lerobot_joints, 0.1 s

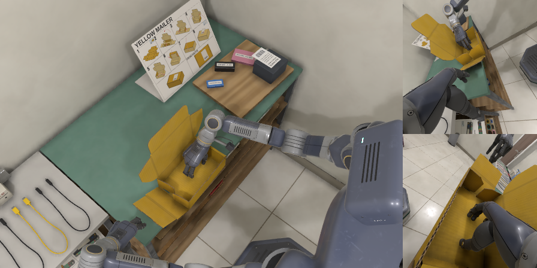R joints 13 45 -43 53 63 -75 -70, 548 -42 797, 1 -1 -100, 8 100 0, 58, tips 15 10 125, 24 84 125, 7 82 125, -10 41 64, -21 39 58. L joints 28 46 3 59 39 -112 -93, 519 329 880, 1 -5 -100, -25 97 -5, 95, tips 18 7 125, 24 -108 123, 6 -98 126, -10 -39 64, -22 -39 59. Torso joints 590. Base. Camera 148 424 2039, 33 -41 -85, -78 -63 0
{"right_j1.pos": 13.1, "right_j2.pos": 45.3, "right_j3.pos": -43.1, "right_j4.pos": 53.3, "right_j5.pos": 63.2, "right_j6.pos": -75.0, "right_j7.pos": -70.3, "right_grip.pos": 60, "right_thumb_x.pos": 15.4, "right_thumb_y.pos": 10.3, "right_thumb_z.pos": 124.7, "right_index_x.pos": 23.9, "right_index_y.pos": 84.1, "right_index_z.pos": 125.0, "right_middle_x.pos": 6.5, "right_middle_y.pos": 81.7, "right_middle_z.pos": 124.7, "right_ring_x.pos": -9.7, "right_ring_y.pos": 40.8, "right_ring_z.pos": 64.4, "right_little_x.pos": -20.9, "right_little_y.pos": 39.0, "right_little_z.pos": 58.0, "left_j1.pos": 28.1, "left_j2.pos": 45.7, "left_j3.pos": 3.5, "left_j4.pos": 59.2, "left_j5.pos": 38.7, "left_j6.pos": -111.8, "left_j7.pos": -93.2, "left_grip.pos": 99, "left_thumb_x.pos": 17.6, "left_thumb_y.pos": 7.3, "left_thumb_z.pos": 124.6, "left_index_x.pos": 23.8, "left_index_y.pos": -108.1, "left_index_z.pos": 123.4, "left_middle_x.pos": 6.1, "left_middle_y.pos": -97.8, "left_middle_z.pos": 126.2, "left_ring_x.pos": -9.9, "left_ring_y.pos": -38.9, "left_ring_z.pos": 63.7, "left_little_x.pos": -21.6, "left_little_y.pos": -38.8, "left_little_z.pos": 58.7, "t1.pos": 590.1, "forward.pos": 0.0, "left.pos": 0.0, "turn_left.pos": 0.0}

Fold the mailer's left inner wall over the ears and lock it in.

{"right_j1.pos": 12.9, "right_j2.pos": 44.7, "right_j3.pos": -43.1, "right_j4.pos": 51.8, "right_j5.pos": 63.3, "right_j6.pos": -74.3, "right_j7.pos": -71.7, "right_grip.pos": 60, "right_thumb_x.pos": 15.3, "right_thumb_y.pos": 10.4, "right_thumb_z.pos": 125.0, "right_index_x.pos": 23.9, "right_index_y.pos": 83.4, "right_index_z.pos": 125.9, "right_middle_x.pos": 6.5, "right_middle_y.pos": 83.0, "right_middle_z.pos": 124.7, "right_ring_x.pos": -9.7, "right_ring_y.pos": 40.9, "right_ring_z.pos": 64.5, "right_little_x.pos": -20.6, "right_little_y.pos": 39.0, "right_little_z.pos": 58.0, "left_j1.pos": 28.0, "left_j2.pos": 45.9, "left_j3.pos": 3.4, "left_j4.pos": 58.9, "left_j5.pos": 38.7, "left_j6.pos": -111.6, "left_j7.pos": -93.2, "left_grip.pos": 100, "left_thumb_x.pos": 15.6, "left_thumb_y.pos": 11.9, "left_thumb_z.pos": 123.3, "left_index_x.pos": 23.7, "left_index_y.pos": -105.6, "left_index_z.pos": 124.7, "left_middle_x.pos": 6.0, "left_middle_y.pos": -106.0, "left_middle_z.pos": 125.3, "left_ring_x.pos": -9.9, "left_ring_y.pos": -39.9, "left_ring_z.pos": 64.7, "left_little_x.pos": -21.3, "left_little_y.pos": -38.9, "left_little_z.pos": 59.2, "t1.pos": 589.3, "forward.pos": 0.0, "left.pos": -0.1, "turn_left.pos": 0.0}
